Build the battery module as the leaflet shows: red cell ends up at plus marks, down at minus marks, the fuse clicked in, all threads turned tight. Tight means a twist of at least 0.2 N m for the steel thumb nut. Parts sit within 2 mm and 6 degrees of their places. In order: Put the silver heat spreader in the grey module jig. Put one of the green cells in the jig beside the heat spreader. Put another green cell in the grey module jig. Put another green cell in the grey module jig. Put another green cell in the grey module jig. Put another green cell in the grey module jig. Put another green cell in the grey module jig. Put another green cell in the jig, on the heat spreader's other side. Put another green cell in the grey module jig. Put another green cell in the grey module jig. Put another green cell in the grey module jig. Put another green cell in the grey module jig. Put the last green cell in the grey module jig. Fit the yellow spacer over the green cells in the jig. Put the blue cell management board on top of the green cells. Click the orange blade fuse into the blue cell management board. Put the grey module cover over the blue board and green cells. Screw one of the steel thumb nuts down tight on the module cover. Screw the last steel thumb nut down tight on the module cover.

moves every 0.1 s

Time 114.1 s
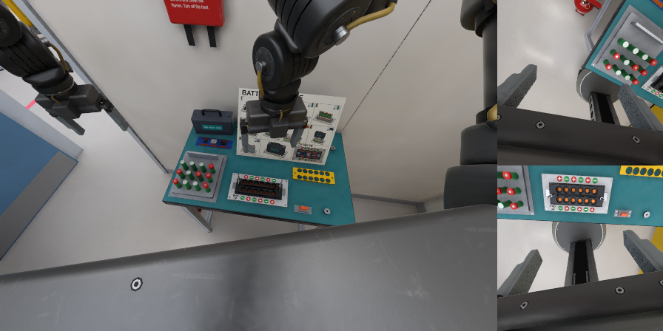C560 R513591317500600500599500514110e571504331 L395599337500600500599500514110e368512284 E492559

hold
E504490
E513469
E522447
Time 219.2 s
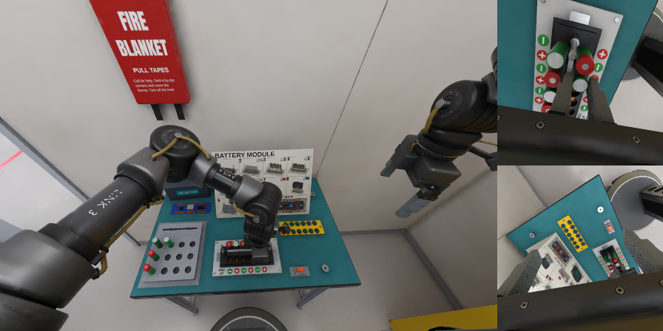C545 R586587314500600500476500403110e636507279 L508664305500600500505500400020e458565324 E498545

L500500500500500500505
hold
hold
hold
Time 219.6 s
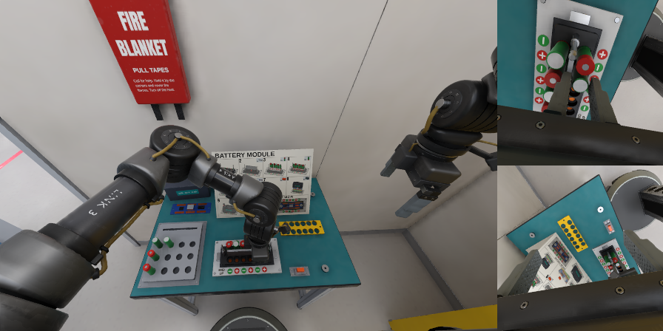C545 R586587314500600500476500403110e636507279 L508664305500600500505500400025e458565324 E498545

hold
hold
L500494500
L499486500
L499471500
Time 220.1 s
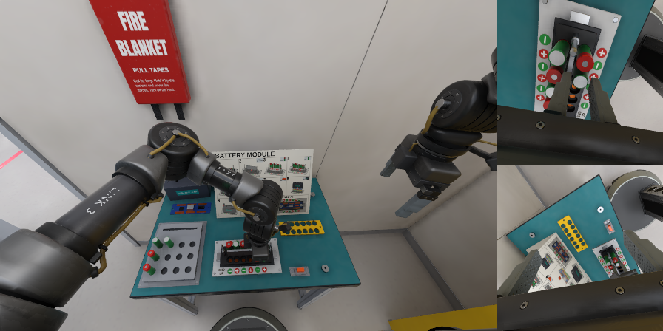C545 R586587314500600500476500403110e636507279 L508661305500600500505500400025e458564324 E498545

L497459499500500500507
L482460500
L463472500
L447488501e452485507
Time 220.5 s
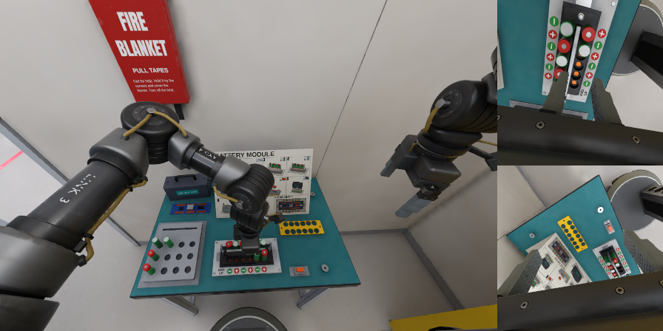C545 R586587314499600500476500403110e635507279 L498647305500600500505500400032e450553327 E498545

L441499501500500500500
L439504501
L439505500
L440504500
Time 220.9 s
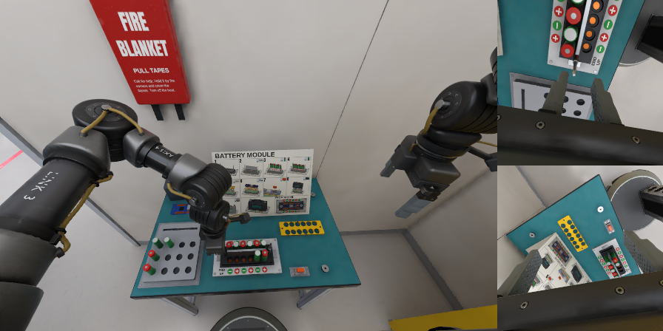C545 R586588314500600500476500403110e636507279 L475649305501600500505500400032e428552327 E498545

L440505500
L440505500e438501486
L439505500e435499480
L439504501
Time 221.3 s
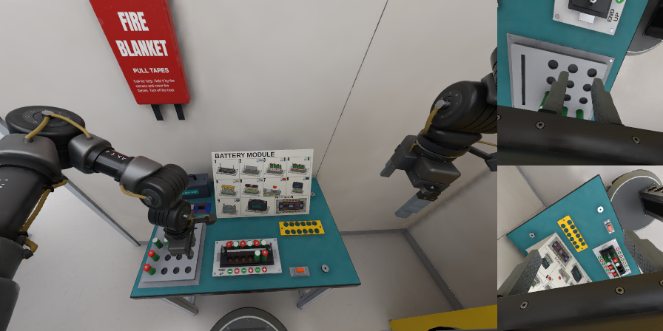C545 R586587314499600500476500403110e636507279 L451650305501600500505500400032e402553321 E498545

L440504501
L440505500
L440505500
L442508501e446500457
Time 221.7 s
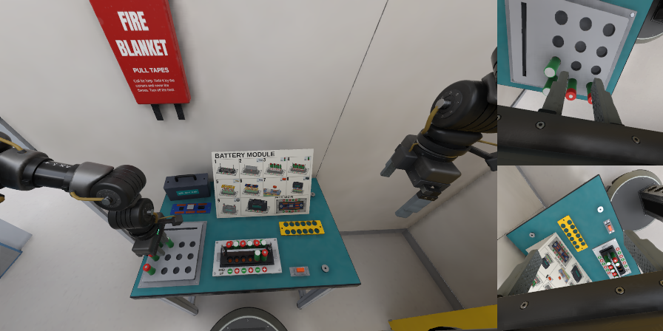C545 R586587314499600500476500403110e636507279 L427652305501600500505500400032e376554307 E498545

L446511501e454502457
L462515501
L481518500
L495514500
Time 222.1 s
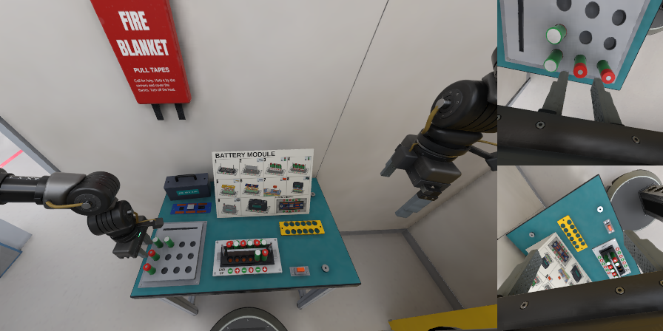C545 R586587314500600500476500403110e637507279 L414658306500600500505500400032e363556294 E498545

L500506500
hold
hold
hold
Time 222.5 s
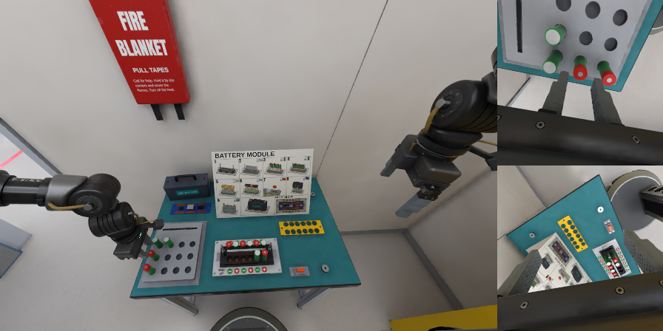C545 R586587314500600500476500403110e636507279 L414659305500600500505500400032e363557294 E498545

L500508500
L500516500
L500521500
L500519500
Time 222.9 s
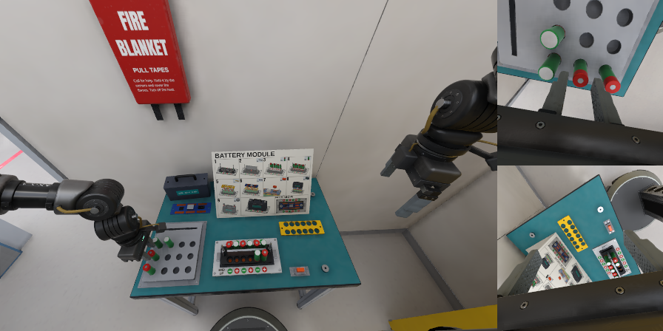C545 R586587314500600500476500403110e636507279 L414665305500600500505500400032e364561294 E498545

L500512500
L500505499
hold
hold
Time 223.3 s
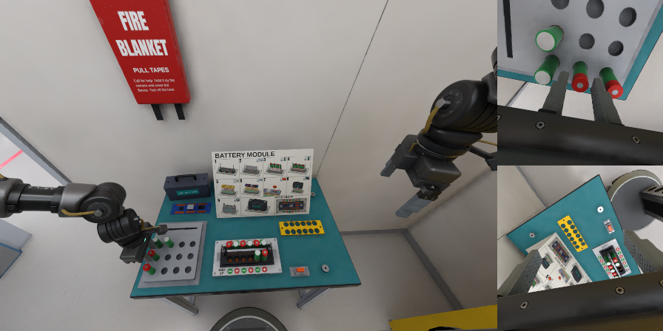C545 R586587314500600500476500403110e636507279 L414667305500600500505500400032e364563295 E498545

hold
L500500500500500500478
hold
hold
hold
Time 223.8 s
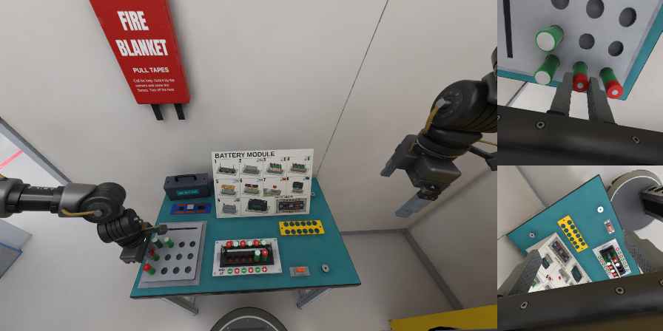C545 R586587314500600500476500403110e636507279 L414667305500600500505500400020e364563295 E498545

hold
hold
L500495500
L500488500
L500475501
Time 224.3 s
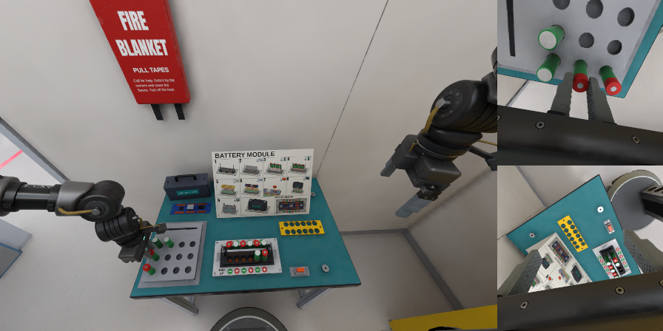C545 R586587314500600500476500403110e636507279 L414664305500600500505500400020e364562294 E498545

L501461500e498473498
L502448500e498462498
L503442499
L514447499
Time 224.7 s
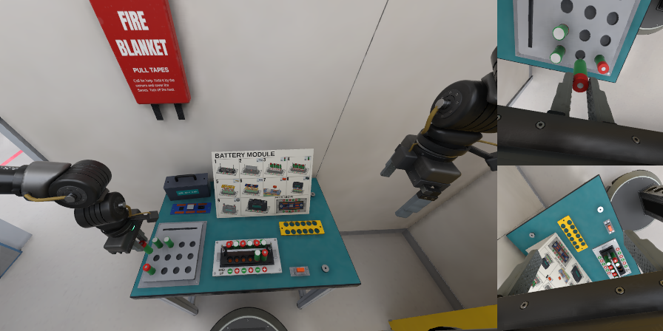C545 R586587314500600500476500403110e636507279 L415644305500600501505501400020e362549293 E498545

L532458500
L548474500
L557488500e557485547
L562496500e564491547
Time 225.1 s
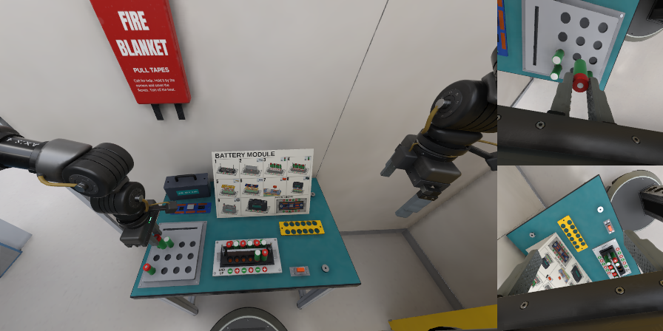C545 R586587314500600500476500403110e636507279 L434635305500600500505500400020e376540305 E498545

L563499499e568494542
L562499498
L561499497
L561498498
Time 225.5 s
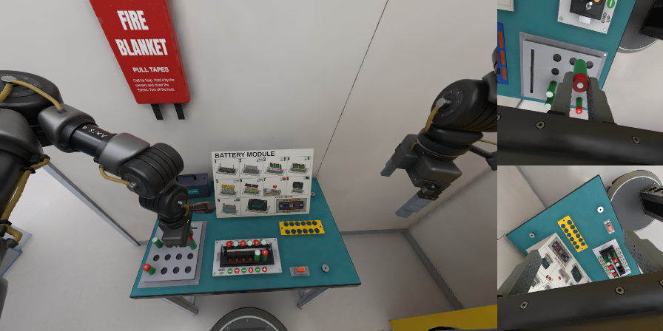C545 R586587314500600500476500403110e636507279 L458634305500600500505500400020e404537321 E498545

L561499499
L561499499e565498511
L561499499e564498506
L561500499e563501502
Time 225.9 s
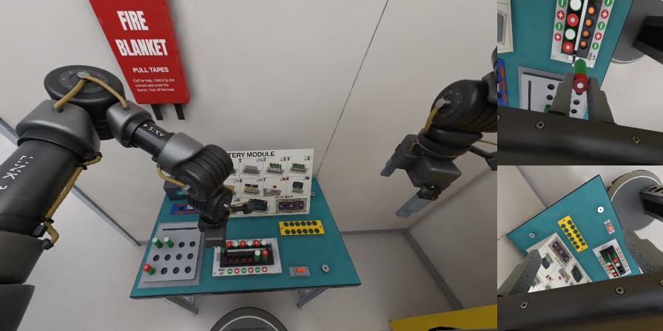C545 R586587314500600500476500403110e636507279 L483634305500600500505500400020e430537326 E498545

L559504499e558505499
L549516499e549516498
L535532499
L518544500
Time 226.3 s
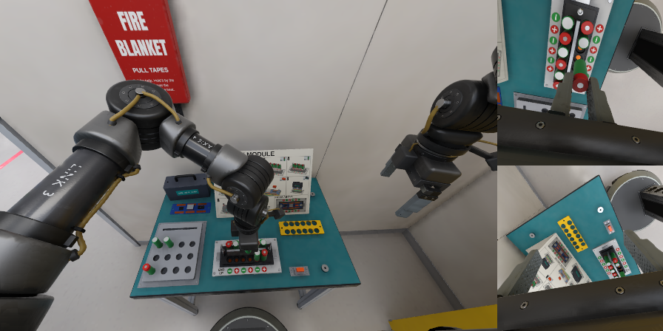C545 R586587314500600500476500403110e635507279 L500643304500600500505500400020e450543326 E498545

L506550501
L500546501
L498535500
L498521500
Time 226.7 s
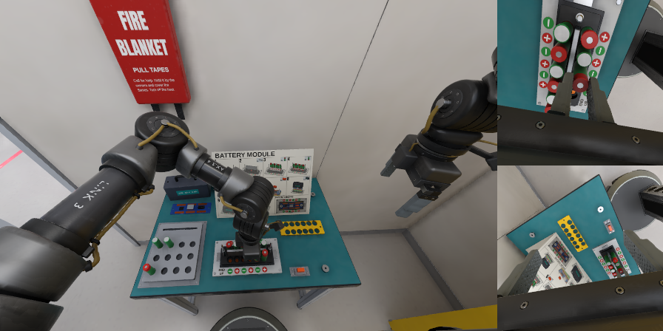C545 R586587314500600500476500403110e636507279 L502659304500600500505500400020e454558325 E498545

hold
L499502500
hold
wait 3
L500501499
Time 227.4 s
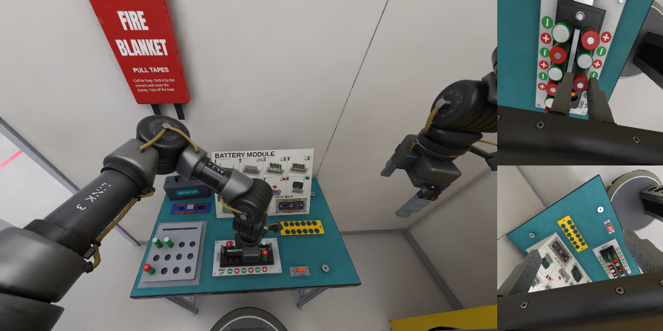C545 R586587314500600500476500403110e636507279 L501660304500600500505500400020e453560326 E498545

L500503499
L500505499
L500506500
L500505500
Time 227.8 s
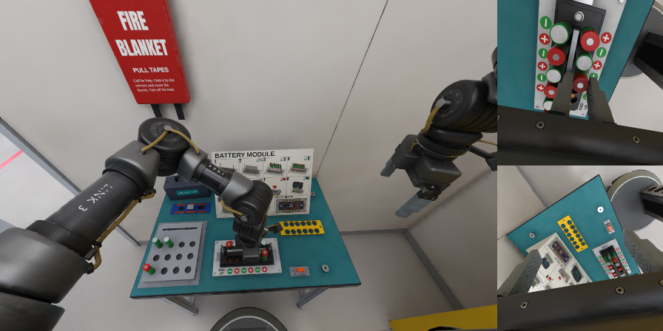C545 R586587314500600500476500403110e636507279 L501662304500600500505500400020e453562325 E498545

L500505500e503502499
L500505499e503502499
L499504500e502502499
L499503500
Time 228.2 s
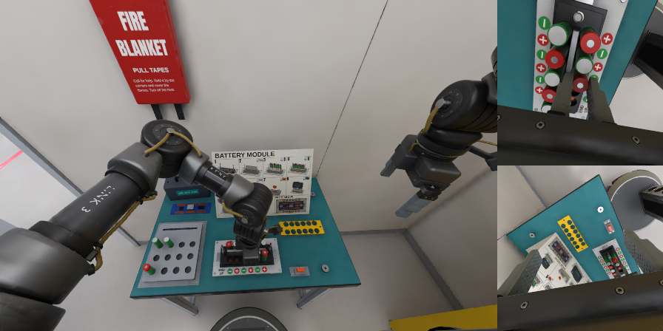C545 R586587314500600500476500403110e636507279 L501664304500600500505500400020e454563325 E498545

hold
hold
L500500500
hold
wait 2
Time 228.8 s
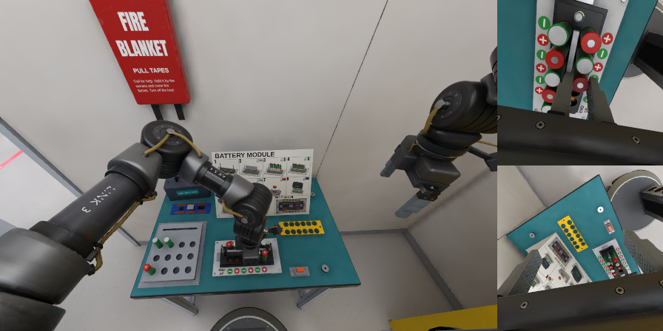C545 R586587314500600500476500403110e636507279 L501665304500600500505500400020e454563325 E498545

L500500500500500500510
L500500500500500500505
hold
hold
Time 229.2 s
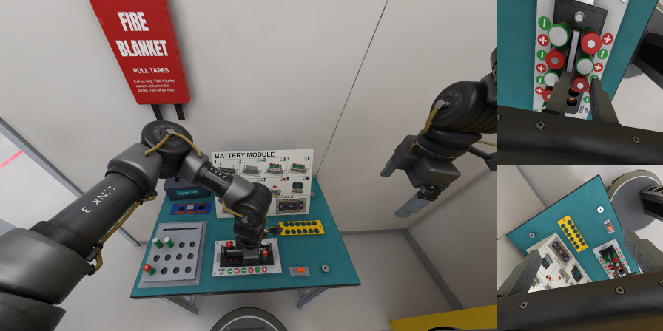C545 R586587314500600500476500403110e636507279 L501665304500600500505500400025e454563325 E498545

hold
hold
hold
L499494499
L499486499
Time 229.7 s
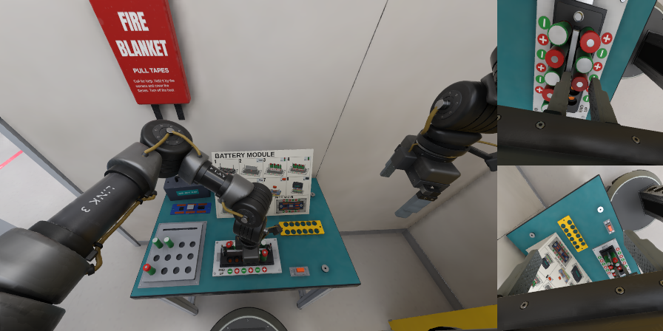C545 R586587314500600500476500403110e636507279 L501663304500600500505500400025e454563325 E498545

L498472500
L495461501500500500507
L480464504
L461478507e463478504
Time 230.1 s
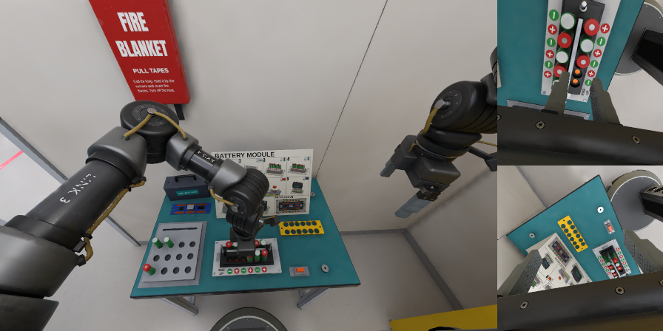C545 R586588314499600500476500403110e636507279 L496650305500600500505500400032e449553327 E498545

L447492509e449486504
L442498510e444493501
L441501510
L442501509
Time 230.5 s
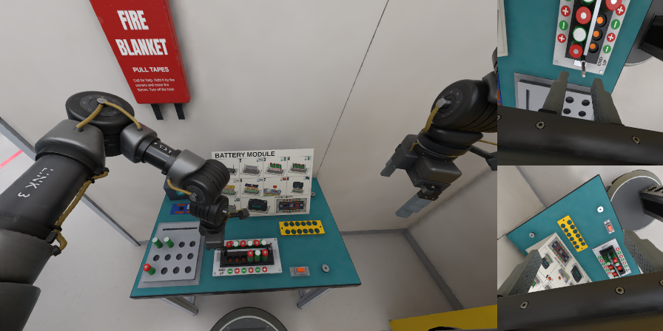C545 R586587314500600500476500403110e636507278 L474649309500600500505500400032e428549327 E498545

L442501509
L443501509
L442501510e439496481
L442502510e443494478
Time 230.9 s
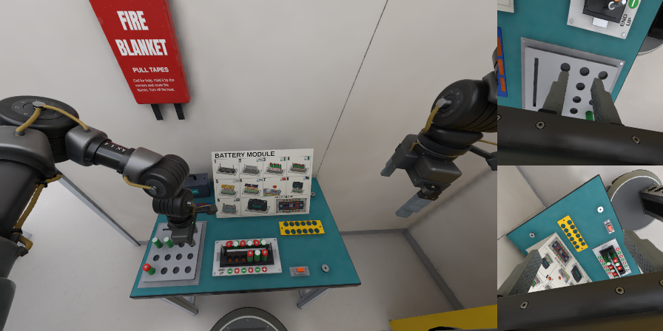C545 R586587314499600500476500403110e636507279 L451649313500600500505500400032e402548321 E498545

L442501510e445494474
L443501510e446498470
L448509508e454507471
L456518507e462517474
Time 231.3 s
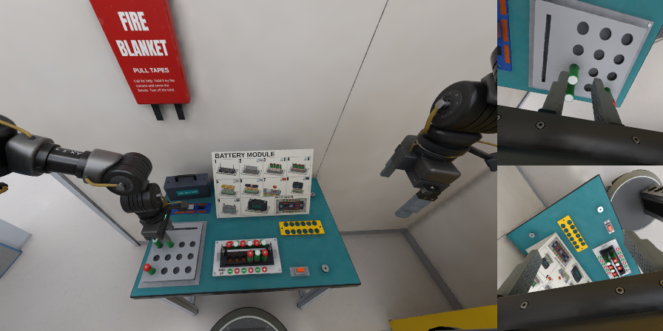C545 R586587314500600500476500403110e636507279 L429652316500600500505500400032e381548310 E498545

L471523505e475524483
L487521503e488523491
L497514501
hold
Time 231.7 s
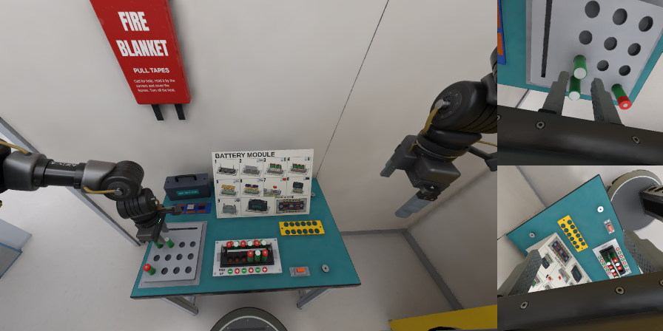C545 R586587314500600500476500403110e636507279 L424659317500600500505500400032e374556305 E498545

hold
hold
hold
L500508500
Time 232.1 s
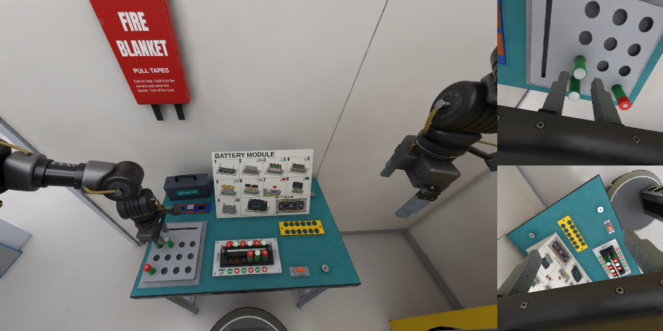C545 R586587314500600500476500403110e636507279 L424659317500600500505500400032e374556305 E498545

L500516500
L501521500
L500519500
L500512500
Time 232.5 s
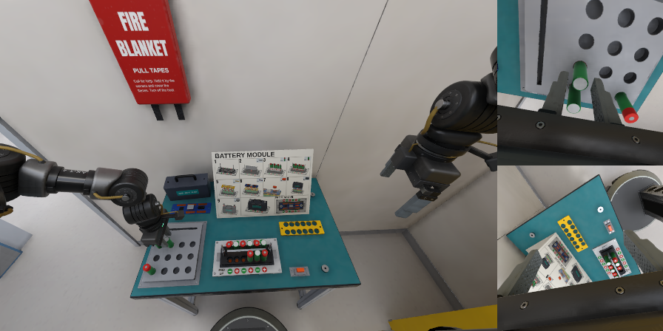C545 R586587314500600500476500403110e636507279 L424667317500600500505500400032e375561306 E498545

L500505499
hold
hold
hold
L500500500500500500478
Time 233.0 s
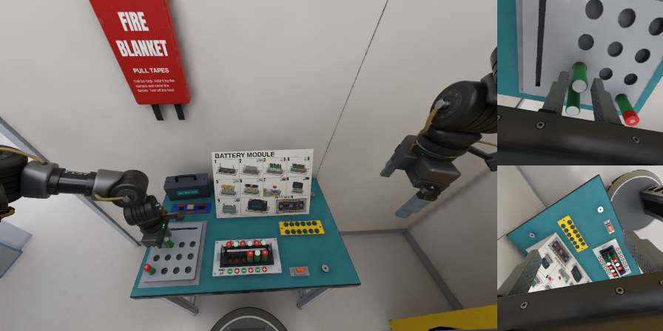C545 R586587314500600500476500403110e636507279 L424668317500600500505500400032e375563306 E498545

hold
hold
hold
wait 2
L500495500
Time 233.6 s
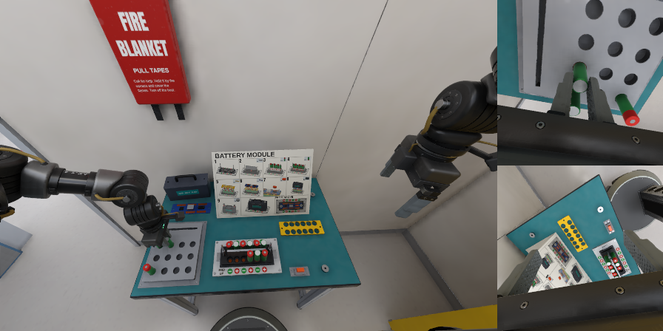C545 R586587314500600500476500403110e636507279 L424668317500600500505500400020e375563306 E498545

L500488500
L500476500
L500463500
L504452499e499464499
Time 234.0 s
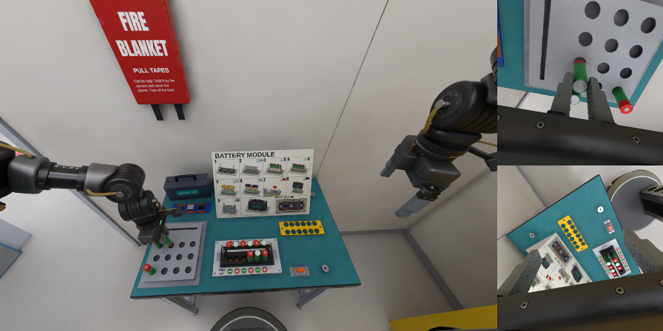C545 R586587314500600500476500403110e636507279 L424659317500600500505500400020e374557305 E498545

L510447498e504458502
L523453495e516465510
L540466493e531475521
L552481490e547486530
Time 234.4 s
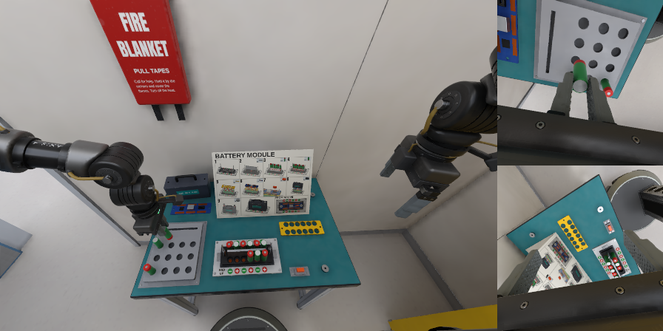C545 R586587314500600500476500403110e636507279 L432641316500600500505500400020e379544309 E498545

L558488490e555490532
L559490489e559492530
L558491489e563493525
L558491488
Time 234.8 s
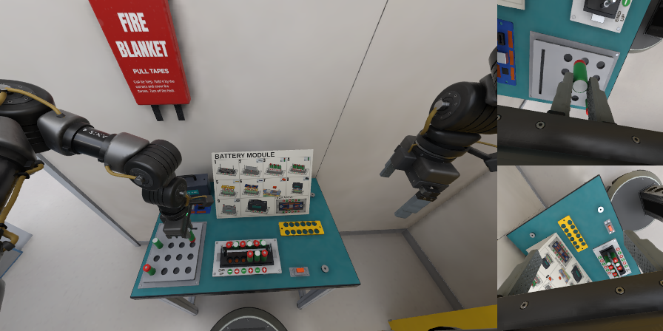C545 R586588314500600500476500403110e636507279 L455637311500600500505500400020e402540320 E498545

L558492488
L558491489
L558492490
L556497490
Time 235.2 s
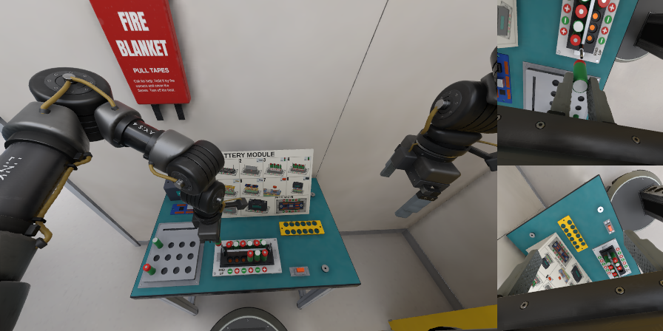C545 R586587314500600500476500403110e636507279 L478634307500600500505500400020e427538326 E498545

L552506490e556505501
L541521492e548517500
L523537496
L509547499
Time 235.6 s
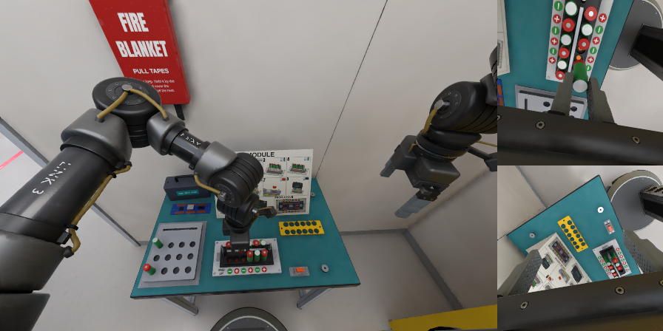C545 R586588314500600500476500403110e636507279 L495641304499600500505500400020e445544327 E498545

L500551500
L498545500
L498533500
L500519500
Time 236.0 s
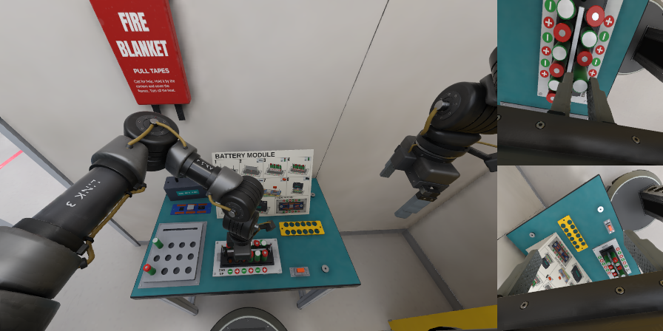C545 R586588314500600500476500403110e636507279 L496659304500600500505500400020e448560326 E498545

hold
hold
hold
hold
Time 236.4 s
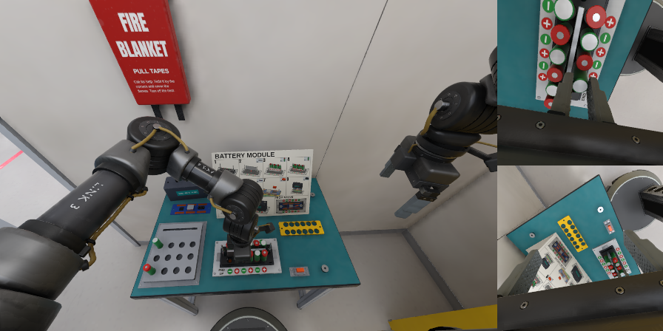C545 R586588314500600500476500403110e636507279 L495661304500600500505500400020e447562326 E498545

hold
hold
L499502499
L499504499
